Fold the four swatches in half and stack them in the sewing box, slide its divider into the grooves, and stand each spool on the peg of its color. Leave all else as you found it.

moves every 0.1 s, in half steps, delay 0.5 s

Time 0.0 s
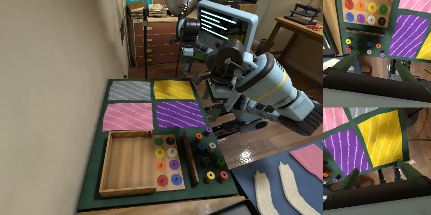C545 R536615442499600500499500600110e539596511 L548604350500600500499500600110e613585328

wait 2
R500502500 L500502500
Re498496504 Le502494496
Re499490506 Le503488493
Re499488506 Le504484491
R500504500e499488506 Le504484491
Re498486508 Le504482491
Re500484509 Le505480489
Re500482509 Le505478489
Re500482509 Le505478489
Re501480507 Le505478489
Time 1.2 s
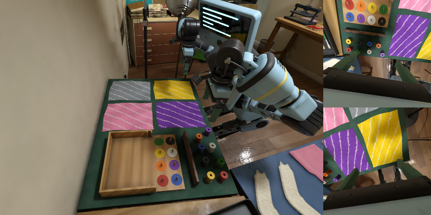C545 R536615442499600499499501600110e539594512 L548604350500600500499500600110e613583327

Re501480507 Le505478489
Re501480507 Le504476491
Re501480507 Le504478491
Re501480507 Le504478491
Re501480507 Le504478491
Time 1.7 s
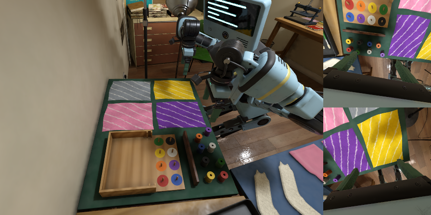C545 R536615442499600499499501600110e539589514 L548604350500600500499500600110e615577324

Re502480505 Le503478493
Re502480505 L500498500e503480493
Re502484505 Le501484494
Re501486503 Le503486495
R502498501e501488503 Le502488496
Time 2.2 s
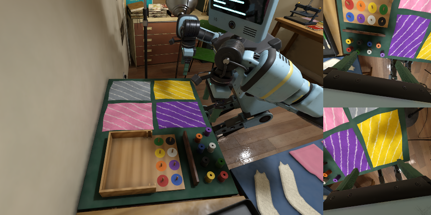C545 R536615441499600499499501600110e540583516 L548604350500600500499500600110e617570321

Re501490503 Le502490496
L500498500
hold
hold
hold
